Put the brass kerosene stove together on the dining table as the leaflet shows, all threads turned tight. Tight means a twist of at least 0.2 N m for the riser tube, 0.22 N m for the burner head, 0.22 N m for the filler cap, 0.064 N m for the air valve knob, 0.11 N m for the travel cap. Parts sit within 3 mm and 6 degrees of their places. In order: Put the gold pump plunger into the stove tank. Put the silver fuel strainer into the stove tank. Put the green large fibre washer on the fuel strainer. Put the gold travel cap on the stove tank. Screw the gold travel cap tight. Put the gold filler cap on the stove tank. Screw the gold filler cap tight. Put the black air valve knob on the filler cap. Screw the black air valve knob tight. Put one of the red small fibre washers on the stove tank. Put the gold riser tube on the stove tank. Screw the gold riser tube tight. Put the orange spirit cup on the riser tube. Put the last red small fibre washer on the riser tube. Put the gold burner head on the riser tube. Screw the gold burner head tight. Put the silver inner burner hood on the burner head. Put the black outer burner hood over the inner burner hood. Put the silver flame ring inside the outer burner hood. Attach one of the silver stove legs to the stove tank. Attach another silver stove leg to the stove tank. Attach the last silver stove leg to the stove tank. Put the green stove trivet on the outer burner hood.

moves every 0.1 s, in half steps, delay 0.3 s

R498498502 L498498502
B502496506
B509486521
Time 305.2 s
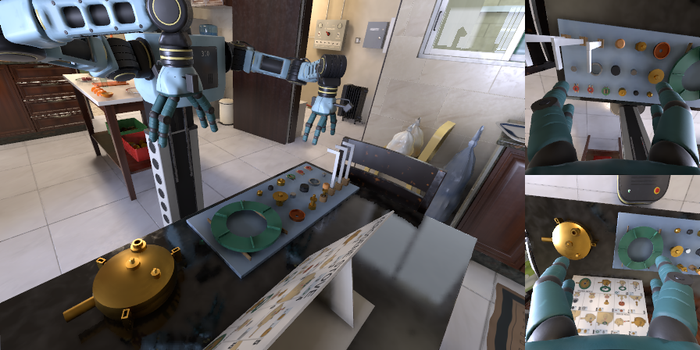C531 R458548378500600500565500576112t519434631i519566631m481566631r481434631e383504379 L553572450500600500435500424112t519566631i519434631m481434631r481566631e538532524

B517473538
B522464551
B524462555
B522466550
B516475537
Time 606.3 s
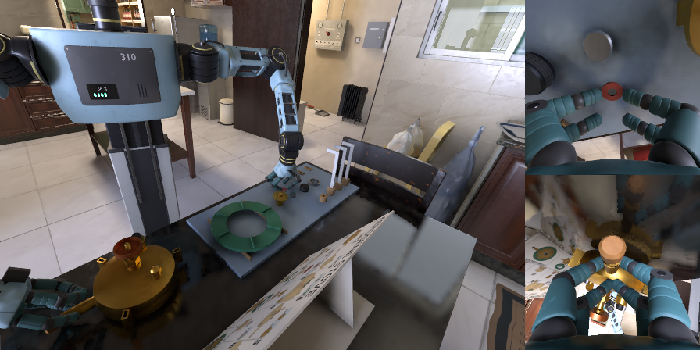C531 R411620322569563536434534567014t518484630i519514630m481505631r481495631e324558355 L525633453494599513409500460020t518518609i519481609m481480609r481519609e510522495

Lt500501500i500500501m500505500r500495500
Lm500505500r500495500
Lt500501499i500500499m500505500r500495500
Lm500505500r500495500
Lm500505500r500495500
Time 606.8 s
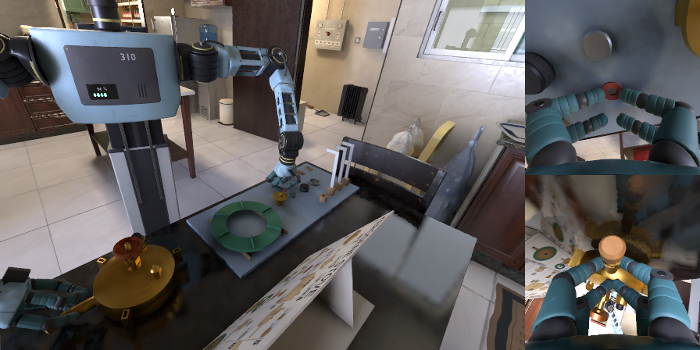C531 R411620322569563536434534567014t518484630i519514630m481505631r481495631e324558355 L525632453494599512409500460015t518515610i519484610m481487609r481512609e510522495

Lm500505500r500495500
Lt500499500i500502500m500501499r500499499
Lt500497499i500505498m500503497r500497497
hold
hold
L498502502
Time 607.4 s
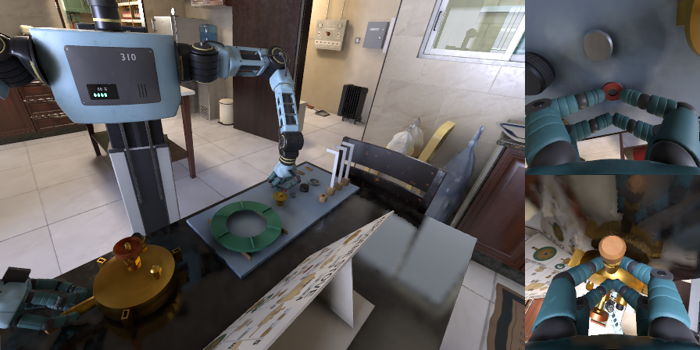C531 R411620322569563536434534567014t518484630i519514630m481505631r481495631e324558355 L525633453494599513409500460015t518515609i519484609m481493609r481507609e510522495

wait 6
L498496502
L498492502
L500486500
L498482500
L498472498
L495464497
L488456489
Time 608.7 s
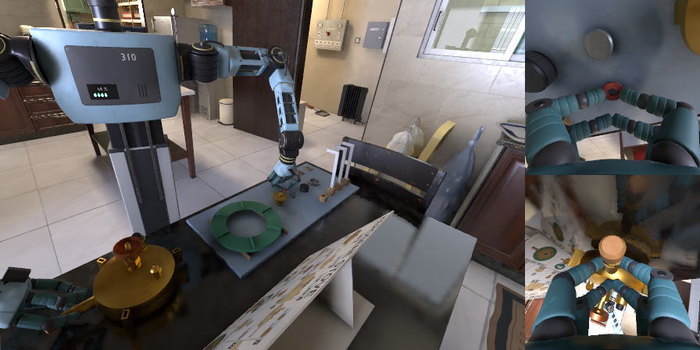C531 R411620322569563536434534567014t518484630i519514630m481505631r481495631e324558355 L525631453494599513409500460014t518515609i519484609m481494608r481506608e510522495

L479454481500496498500
L472456472500492498500
L467460464500490498500
L464466461500488500500
L464470459498486500500i500504498
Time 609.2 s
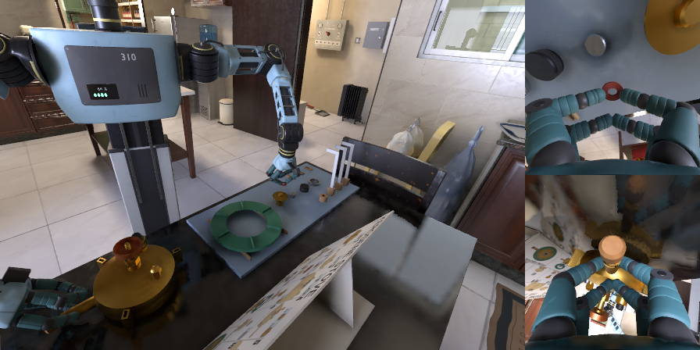C531 R411620322569563536434534567014t518484630i519514630m481505631r481495631e324558355 L523623450495599512409500459014t518515609i519484609m481494608r481506608e507520499

L462472457498486500500m500502499r500498499e507510493
L460474457498484500500i500503498m500501499r500499499
L460476457500484500500
L460476457500484500500t500498499
L460478457500482500500
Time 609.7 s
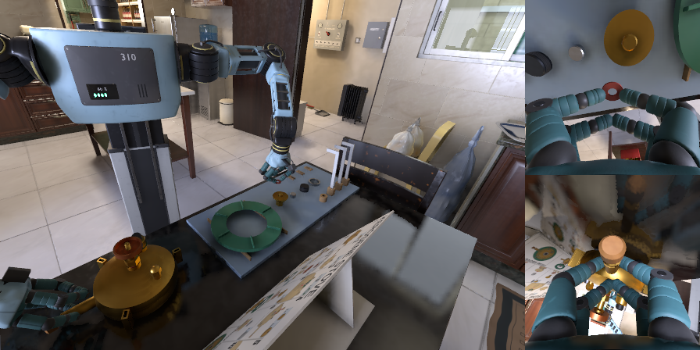C531 R411620322569563536434534567014t518484630i519514630m481505631r481495631e324558355 L516616442494599511413501450014t518515609i519484609m481494608r481506608e507520499

L460478457498482498500
L459480455498482498500
L459480455498482498500
L459480455498482500500
L459482455498480500500
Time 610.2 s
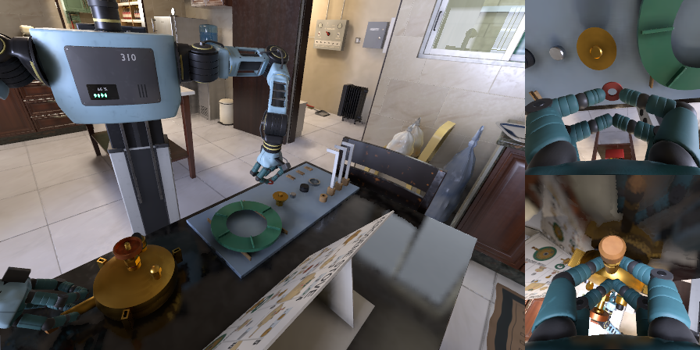C531 R411620322569563536434534567014t518484630i519515630m481505631r481495631e324558355 L508612432494599510420501440014t518515609i519484609m481493608r481506608e510521495

L459482455498480500500
L459482455500480500500
L457482455500480500500
L457482455498480500500
L459482455498478500500
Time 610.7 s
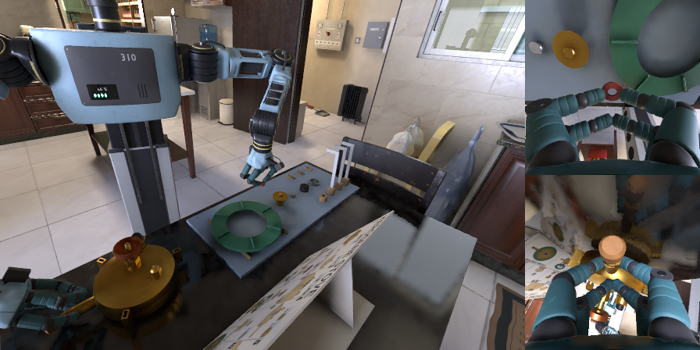C531 R411620322569563536434534567014t518484630i519514630m481505631r481495631e324558355 L500608422493599508430501429014t518515609i519484609m481493608r481506608e514523488

L459482455498478500500
L459484455498478500500
L457484455498478500500
L457484455498478500500
L459484455498478500500e511500436
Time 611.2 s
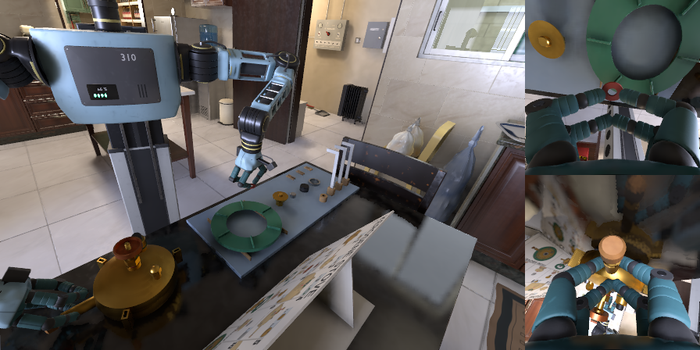C531 R411620322569563536434534567014t518484630i519514630m481505631r481495631e324558355 L491604412492599507442501419014t518515609i519484609m481493608r481506608e518524478

L459484455500478500500
L459484455500478500500
L457484455498478500500
L459484455498478500500
L459484455498478500500
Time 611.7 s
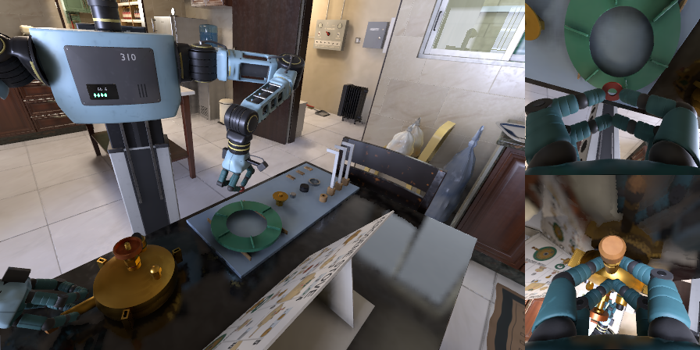C531 R411620322569563536434534567014t518484630i519514630m481505631r481495631e324558355 L483601402491599505456501410014t518515609i519484609m481493608r481506608e521525466

L459484455498476500500
L457482455498478500500
L460484457498478502500
L459484455498478502500e492494441
L459484455498478502500
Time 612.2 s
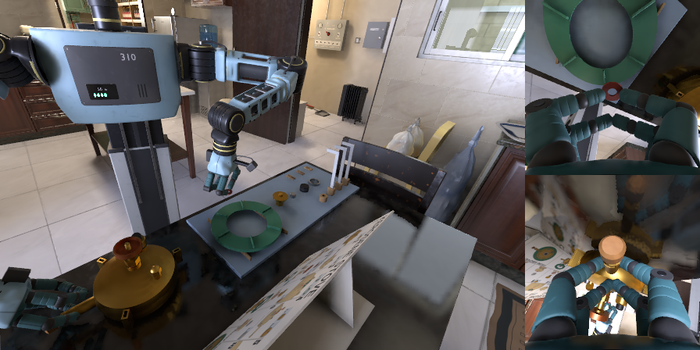C531 R411620322569563536434534567014t518484630i519514630m481505631r481495631e324558355 L474598392491600503471500404014t518515609i519484609m481493608r481506608e522525452

L459484455500478500500
L457484455500478500500
L457484455498478500500
L459484455498478502500
L459484455498480502500
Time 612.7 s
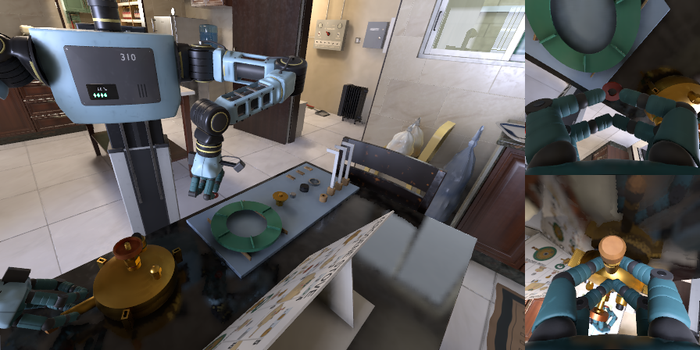C531 R411620322569563536434534567014t518484630i519514630m481505631r481495631e324558355 L466595382490599502487500401014t518515609i519484609m481493608r481506608e520524440

L459484455498480502500
L457484455498480502500
L457486455498480500500
L459486455498480500500
L459486455498480502500
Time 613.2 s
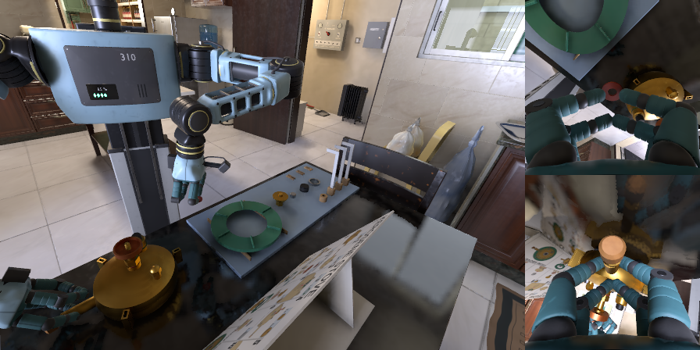C531 R411620322569563536434534567014t518484630i519514630m481505631r481495631e324558355 L457592372489599500502500400014t518515609i519484609m481493608r481506608e516524428

L459486455498482502500
L459488455498482502500e465496452
L459490455498482502500e463492453
L457490455498482502500e464494457
L457490455498484502500
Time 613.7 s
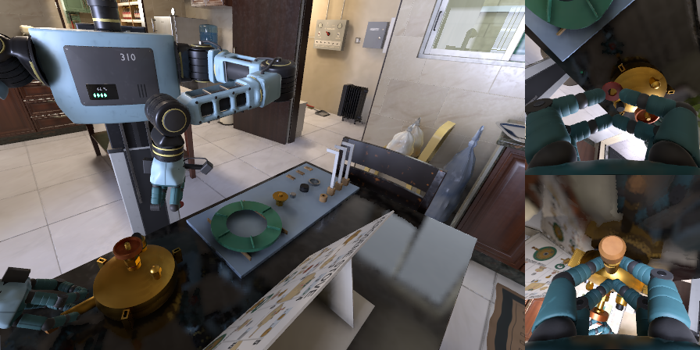C531 R411620322569563536434534567014t518484630i519514630m481505631r481495631e324558355 L448589362488599498517500401014t518515609i519484609m481493608r481506608e510524417

L459492455500484500500
L459494455500484500500
L459496455498486502500i500504498m500502499r500498499
L457498455498486502500
L459502455498488502500t500497498i500505497m500503498r500497498
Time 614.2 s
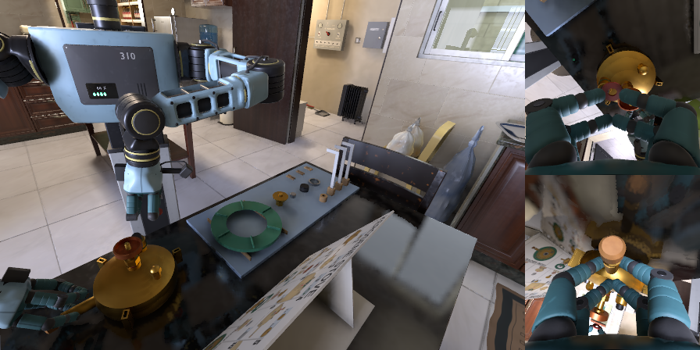C531 R411620322569563536434534567014t518484630i519514630m481505631r481495631e324558355 L440587351488599497529500404014t518515609i519484609m481493608r481506608e502523407

L462512459498490500500
L466522462498492500500
L476534475
L486538486
L495534497
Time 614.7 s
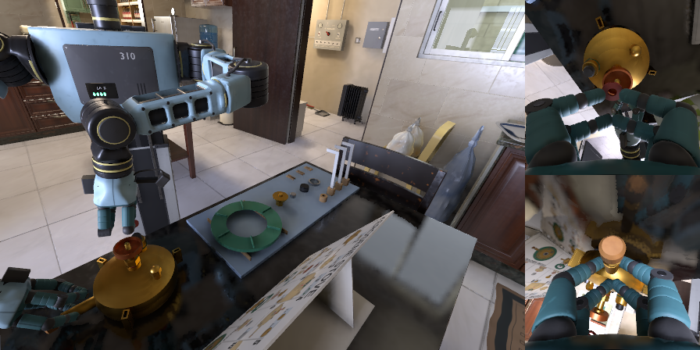C531 R411620322569563536434534567014t518484630i519514630m481505631r481495631e324558355 L431588341487599496537501407014t519515609i519484609m481494608r481506608e492524399

L498524500
Lt500498499i500504498m500501499r500499499
L501506504
hold
hold
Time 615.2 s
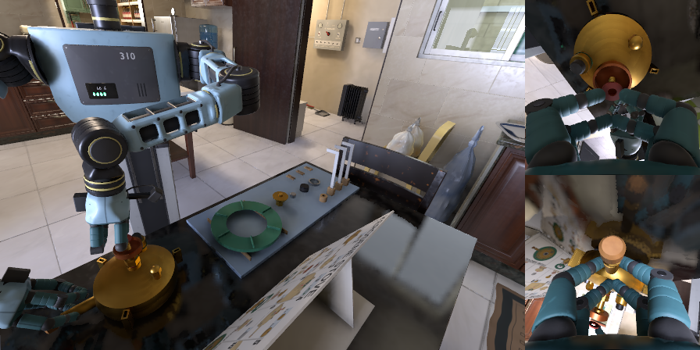C531 R411620322569563536434534567014t518484630i519514630m481505631r481495631e324558355 L429595338487599495539501408014t519515609i519484609m481494608r481506608e487528397

hold
hold
hold
L502498502
L503498504
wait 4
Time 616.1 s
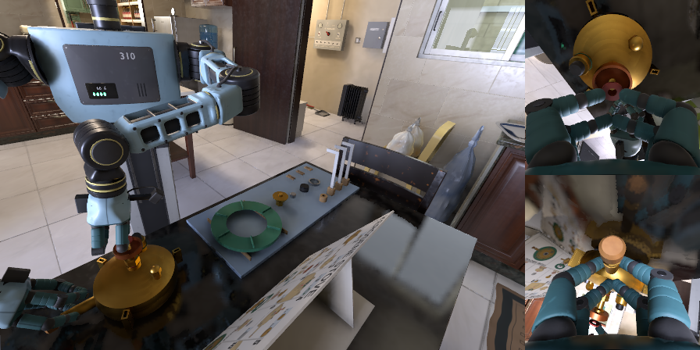C531 R411620322569563536434534567014t518484630i519514630m481505631r481495631e324558355 L429595339487599495539500408014t519515609i519484609m481493608r481506608e487528397

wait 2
L500500502
L500502502500500498500
L498506502
L498508502
L500510502
L500510502
L500512502
L500512502
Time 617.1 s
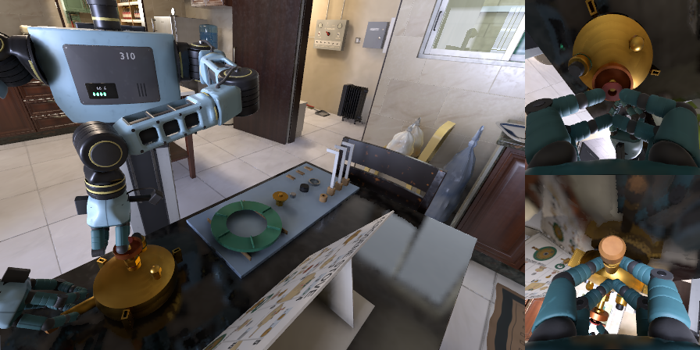C531 R411620322569563536434534567014t518484630i519514630m481505631r481495631e324558355 L429597338488599495539500408014t519515609i519484609m481493608r481506608e487528397

L501512504
L501508504
hold
hold
hold
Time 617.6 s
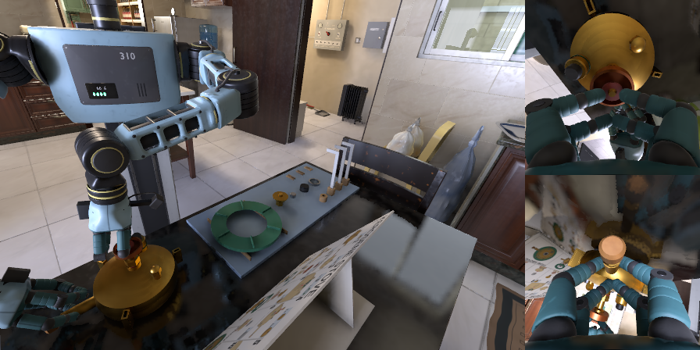C531 R411620322569563536434534567014t518484630i519514630m481505631r481495631e324558355 L429599338488599495539500408014t519515609i519484609m481493608r481506608e486530396

Lt500499499i500502498
Lt500499500i500501500m500501500r500499500
L500498502t500501500i500499500m500499500r500501500
Lt500504500i500496500m500496500r500504500
Lt500506500i500494500m500493500r500507500
Lt500510501i500490502m500483501r500517501
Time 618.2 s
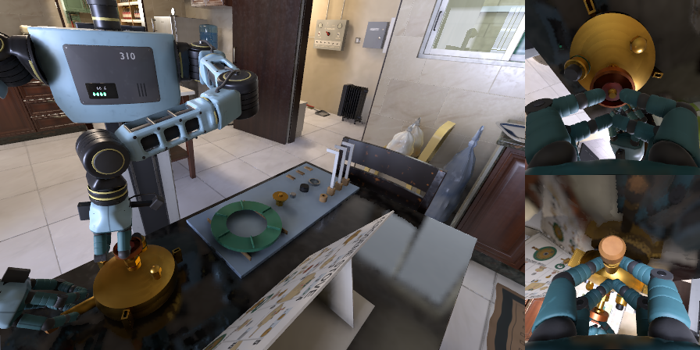C531 R411620322569563536434534567014t518484630i519514630m481505631r481495631e324558355 L429600339488599495539500408014t519515609i519484609m481493608r481507608e486530397

Lt500507500i500493500
Li500496500
Lt500503500i500497500
Li500497501r500503500
Lm500499500
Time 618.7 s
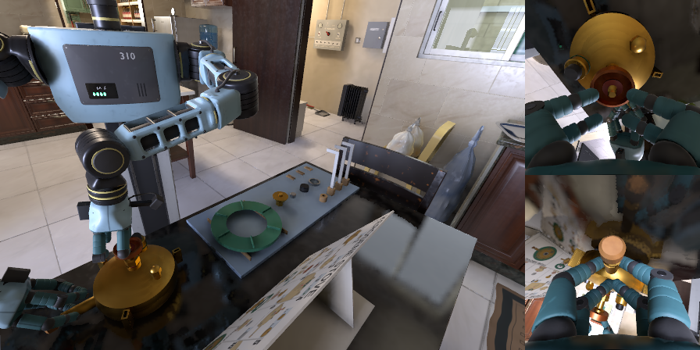C531 R411620322569563536434534567014t518484630i519514630m481505631r481495631e324558355 L429599338488599495539500408031t518524609i519477609m481478610r481522610e486530396

Lt500502501i500497501r500501500
hold
Li500497501
Lt500503502
Li500497502
Li500496502
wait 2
L500490502
L500472502
L500466502i500498501
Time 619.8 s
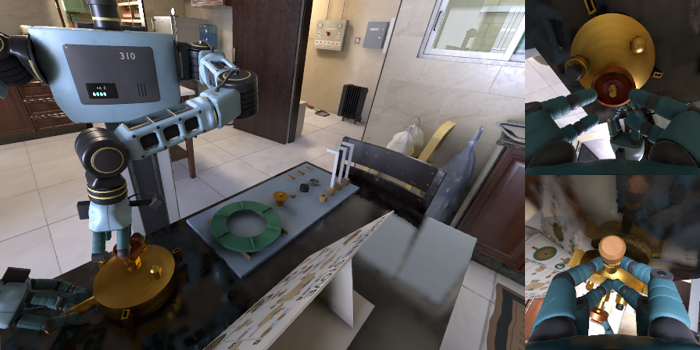C531 R411620322569563536434534567015t518484630i519514630m481505631r481495631e324558355 L429599339488599495539500408034t518525610i519475609m481475610r481525610e486530396

L500474502t500499499i500500499
Li500501499
hold
hold
L501498504
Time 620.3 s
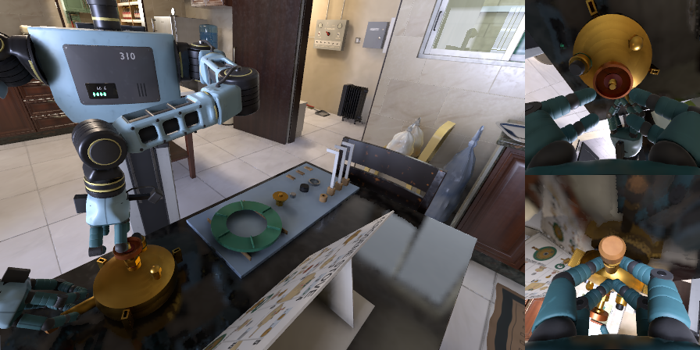C531 R411620322569563536434534567014t518484630i519514630m481505631r481495631e324558355 L429595338488599495539500408036t518526611i519474611m481475610r481525610e487528397

Lt500502503i500498503m500498503r500502503
Lt500512513i500488513m500488513r500512513
Lt500525519i500474520m500473520r500527520
Lt500533517i500465518m500465518r500535518
Lt500526509i500470510m500470510r500530510
Rm500479488
Rm500480488r500520488 Lt500507500
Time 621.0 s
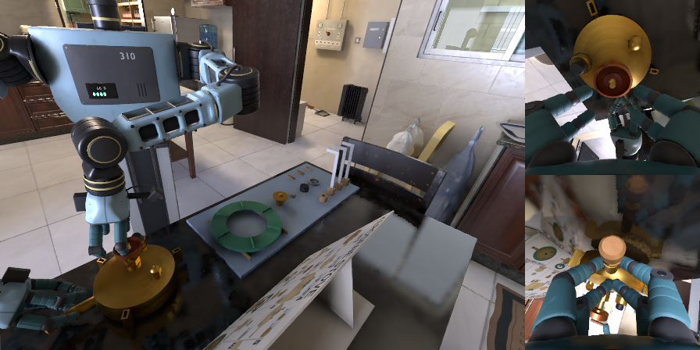C531 R411620322569563536434534567014t518484630i519514630m481505631r481495631e324558355 L429595338488599495539500408058t519538622i519464621m481464621r481536621e487528397

hold
Rm500481487r500519487
Rm500480487 L503492504
Rm500480488r500520488 L505480507t500499500i500501500m500501500r500499500
L523468523500498500500t500488500i500512500m500512500r500488500
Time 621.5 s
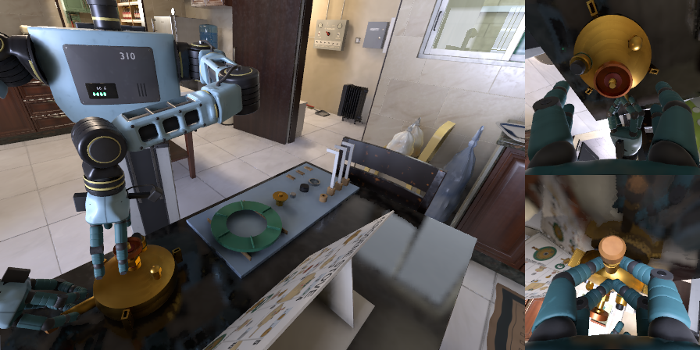C531 R411620322569563536434534567014t518484630i519514630m481505631r481495631e324558355 L429595338488599495539500408112t519566631i519434631m481434631r481566631e487528397

L545460544500496498500
Rr500521488 L574464570502494498500t500489499i500510499m500511499r500489499
Rm500479488 L598476591502492498500t500489499i500509499m500510499r500490499
L614492607504490497500t500488500i500510500m500511500r500489500
L619504613506488497500t500487500i500511500m500512500r500488500
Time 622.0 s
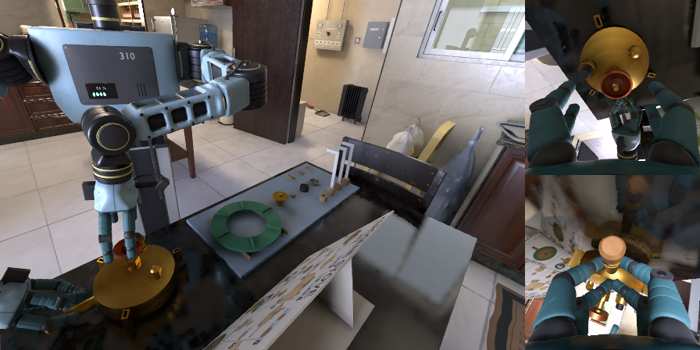C531 R411620322569563536434534567014t518484630i519514630m481505630r481495630e324558355 L433590343489599494540499408095t519555631i519444632m481444632r481556632e491525399

L619512615505486495500t500494500i500512500m500512500r500488500
L619516615505484495500t500495500i500510500m500505500r500496500e575494631
L619518615507484495500t500497500i500504500m500505500r500495500e561496637
L619520615507484495500t500498500m500502500r500499500e548500645
L619520615507484495500t500495500i500506500m500508500r500492500e535498651
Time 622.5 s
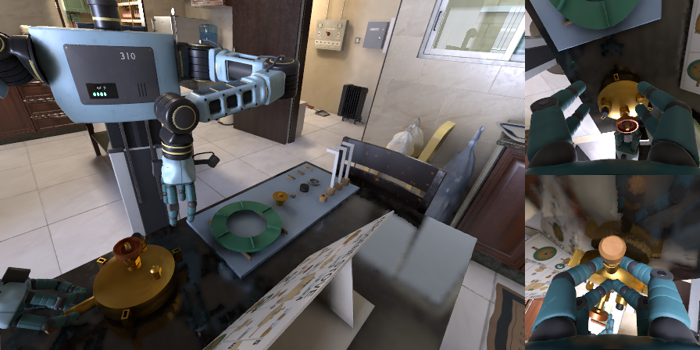C531 R411620322569563536434534567014t518484630i519514630m481505630r481495630e324558355 L457589364491599495548499412066t519540631i519458631m481459631r481541631e512523420

L619522615505484493500t500499500i500501500m500501500r500499500
L619524615505484493500t500496500i500506500m500506500r500494500
L617526615505486493500t500501500i500499500m500498500r500501500
L617528615505486495500
L617530615505486495500
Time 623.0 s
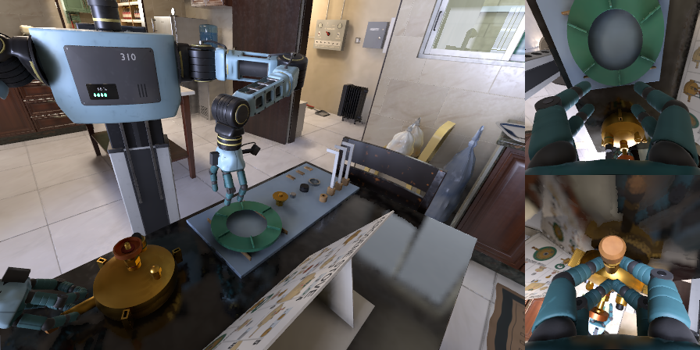C531 R411620322569563536434534567014t518484630i519514630m481505630r481495630e324558355 L482593388495600496558500418056t519536631i519463631m481464631r481536631e522523452

L617536615505486493500
L616542611503488494500
L605554600503490494500e458498575
L587566585503492495500
L559566560
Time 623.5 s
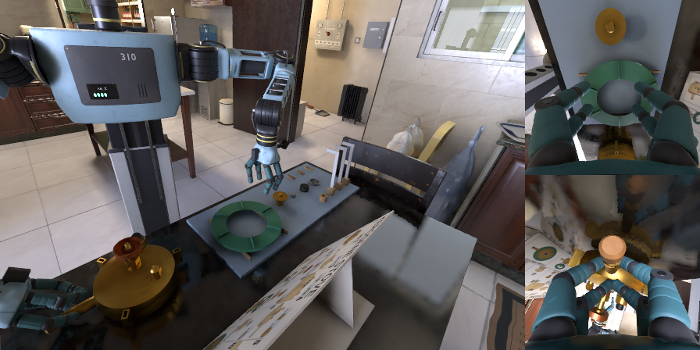C531 R411620322569563536434534567014t518484630i519514630m481505630r481495630e324558355 L507600411498600498566500425058t519537631i519463631m481463631r481537631e516523483

L533556534
L512538516
hold
hold
hold
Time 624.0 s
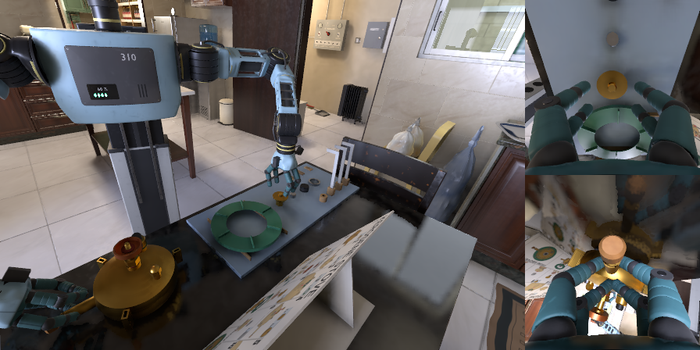C531 R411620322569563536434534567014t518484630i519515630m481505630r481495630e324558355 L521612425500600500569500428058t519537631i519463631m481463631r481537631e511522493

hold
hold
hold
L498500500
hold
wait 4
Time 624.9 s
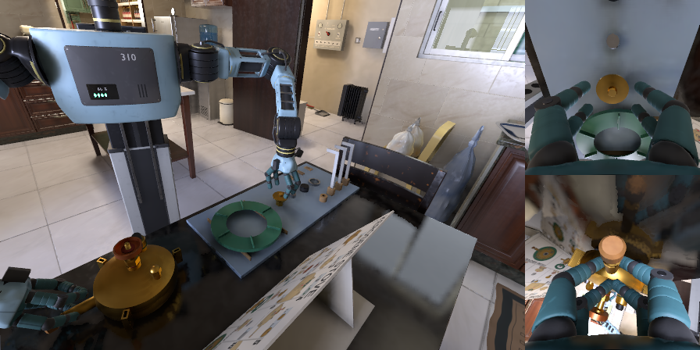C531 R411620322569563536434534567014t518484630i519515630m481505630r481495630e324558355 L522614425500600500569500428058t519537631i519463631m481463631r481537631e512523492

hold
L496504501
L496512501
L496524501
L498534500
L498532502
L500524502498500500500
L498514502
hold
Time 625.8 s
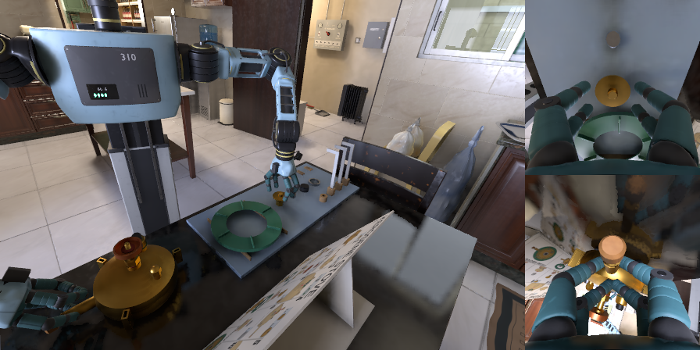C531 R411620322569563536434534567014t518484630i519515630m481505630r481495630e324558355 L521618425500600500569500428058t519537631i519463631m481463631r481537631e513523490

hold
Lt500495500i500505500m500505500r500495500
hold
Lt500495500m500505500
Lt500499500m500502500
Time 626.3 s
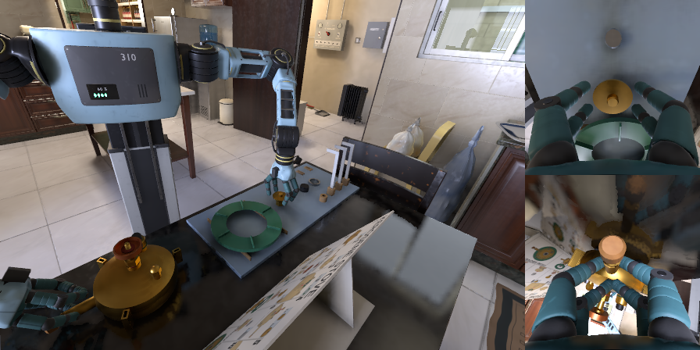C531 R411620322569563536434534567014t518484630i519515630m481505630r481495630e324558355 L521621425500600500569500428058t519537631i519463631m481463631r481537631e514523488

Lt500495500i500507499m500507499r500493499
Lt500499500i500501500m500501500r500499500
Lt500496499i500506499m500506499r500494499
Lt500493499i500510498m500510498r500490498
Lt500492499i500512498m500511498r500489498
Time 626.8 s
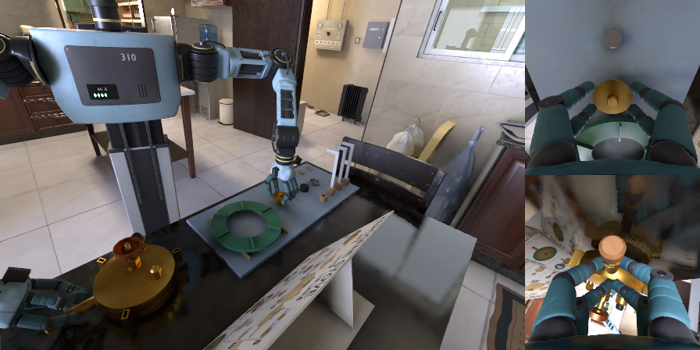C531 R411620322569563536434534567014t518484630i519515630m481505630r481495630e324558355 L521621425500600500569500428044t519530631i519470631m481470631r481530631e514523488

Lt500493499i500511498
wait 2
L498488502
L496474501
L486450490500498500500
L472432476500496500500
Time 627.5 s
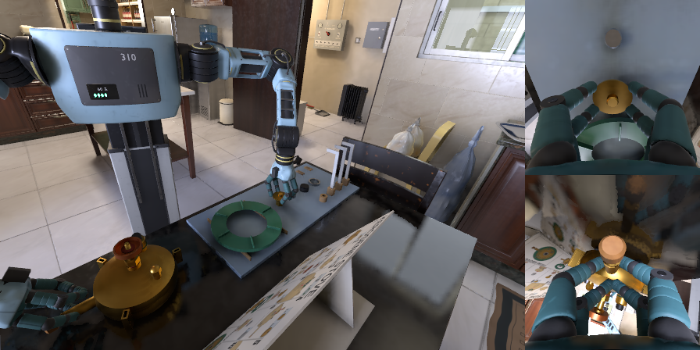C531 R411620322569563536434534567014t518484630i519515630m481505630r481495630e324558355 L521621425500600500569500428040t519528631i519472631m481473631r481527631e514523488

L451422454500492500500
L433422437500486500500
L417428423500484500500
L410436416500482500500
L405444412500480500500
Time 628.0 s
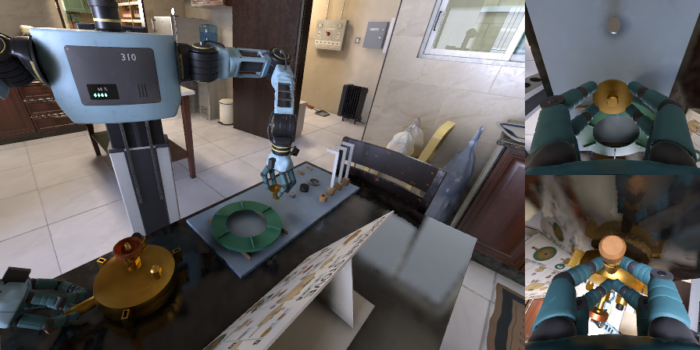C531 R411620322569563536434534567014t518484630i519514630m481505630r481495630e324558355 L516609420500600499571499430040t519528631i519472631m481473631r481527631e513522490

L403448413500478502500
Re502500500 L401452411500476502500e529496377
L401452411500476502500
L403454411500476500500
L403456411500474500500
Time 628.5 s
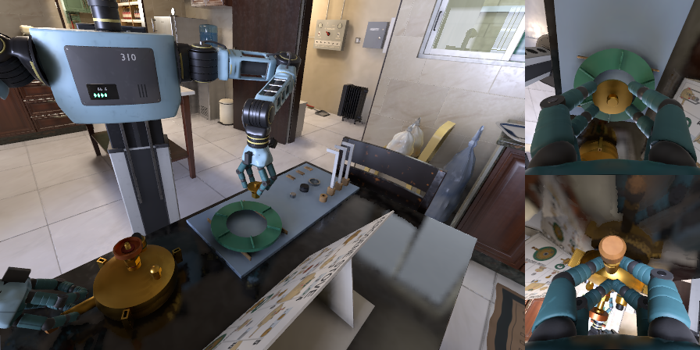C531 R411620322569563536434534567014t518484630i519515630m481505630r481495630e324558355 L497597402500600500581500441040t519528631i519472631m481473631r481527631e519524475

L401456411498474500500
L401456411498474502500e473484364
L400456409498474502500e461478366
L400458409498474502500
L400458409498476500500
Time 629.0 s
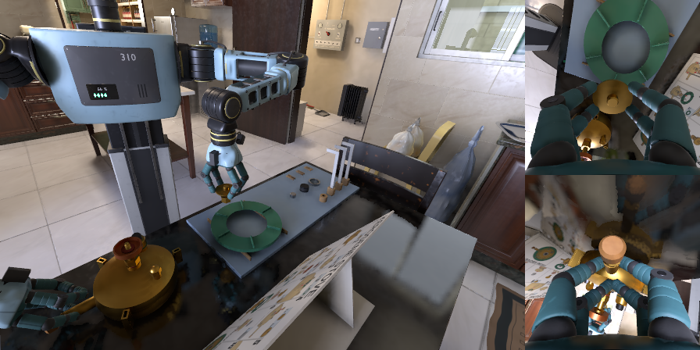C531 R411620322569563536434534567014t518484630i519515630m481505630r481495630e324558355 L477588382501600500590499457040t519528631i519472631m481473631r481527631e521522446

L400460409498476500500
L400464409498478500500
L400468409498480500500
L398476407498482502500
L402486409498482502500
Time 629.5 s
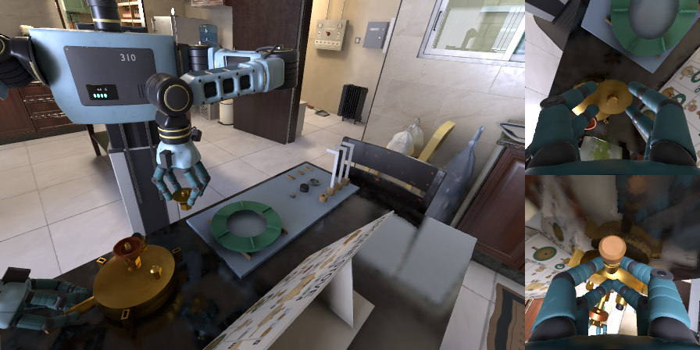C531 R411620322569563536434534567014t518484630i519515630m481505630r481495630e324558355 L456579362501600501597500474040t519528631i519472631m481473631r481527631e511517419

L417512423496486503500
L437534442496490501500
L465544467
L486540486
L497526496
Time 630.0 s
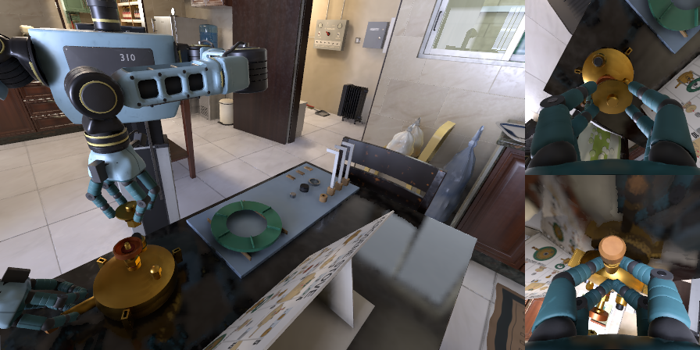C531 R411620322569563536434534567014t518484630i519514630m481505630r481495630e324558355 L436577343500600502599500487040t519528631i519472631m481473631r481527631e491517399

hold
L502504502
hold
hold
hold
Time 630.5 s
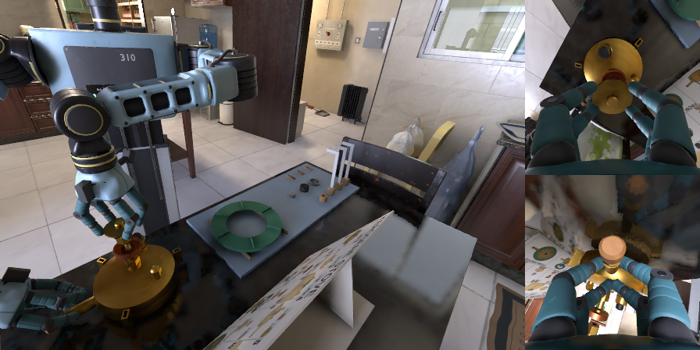C531 R411620322569563536434534567014t518484630i519514630m481505630r481495630e324558355 L433583340500600501599500488040t519528631i519472631m481473631r481527631e485520395

hold
hold
L503498504
hold
hold
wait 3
